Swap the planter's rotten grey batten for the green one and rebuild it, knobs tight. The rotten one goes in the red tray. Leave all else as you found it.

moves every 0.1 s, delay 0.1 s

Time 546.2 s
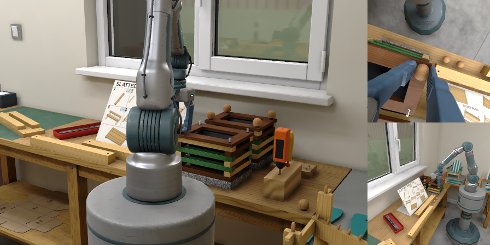C515 R492619657499600500435500576029e482493586

R507498504500561499500
R508498502500562499500
R508498500500562499500
R508498499500562499500
R508497497500562499500
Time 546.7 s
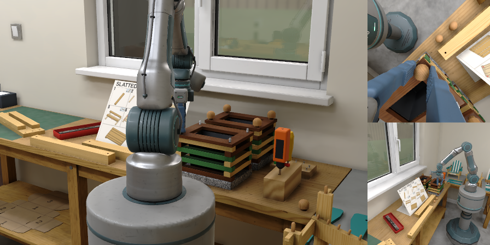C515 R495620658499600500525500597031e483493586

R507498494499562499500
R505498493499561499500
R505498492499561500500
R503498492500549500500
R501498495499527500500
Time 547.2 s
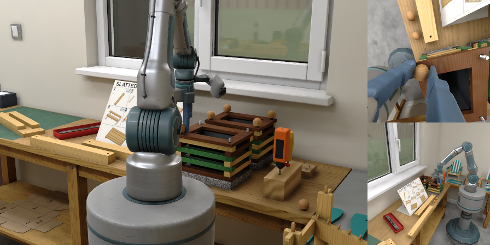C515 R498620655500600501597499525031e484492584

hold
R499498500
hold
R499498500501500501510
R499498500501500501509
hold
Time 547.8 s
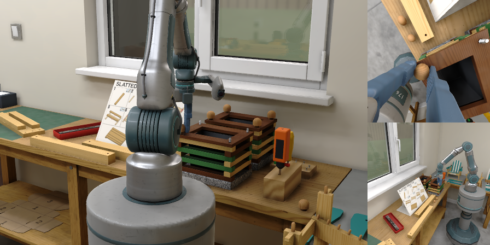C515 R498620655500600500597500523036e484493584

hold
R500497499
R501494500
R501485500
R501473499
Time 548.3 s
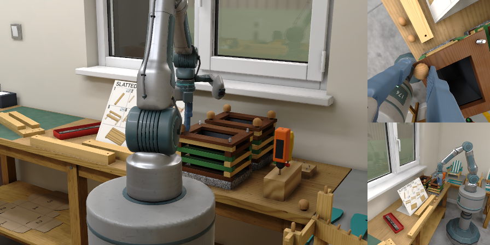C515 R499616655499600500597500523039e484492583

R505465494500501500500
R513464486500503500500
R523473476500506500503
R533486466499509500500
R540496459499510500500
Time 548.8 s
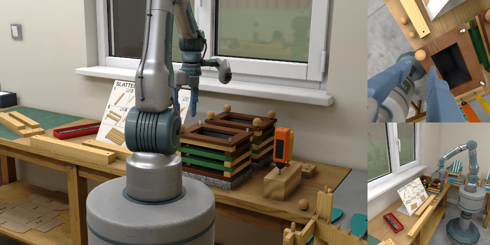C515 R507603646499600501599501515040e483488570

R542499457499511499500
R542499456500511499500
R542499456500511499500
R542499457499511499503
R542499457499511499500
